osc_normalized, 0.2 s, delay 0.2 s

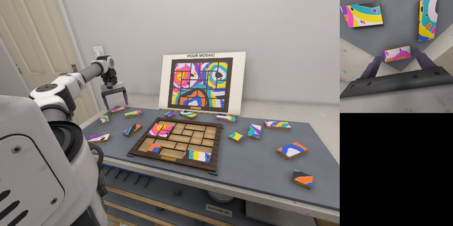R 806 376 52, -1 -1 -100, -77 64 0, 91. Base. Camera 194 -193 389, 81 35 -47, 35 -93 -9

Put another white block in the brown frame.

[0.000, 0.000, 0.000, 0.000, 0.000, 0.000, -0.66, 0.000, 0.000, 0.000]
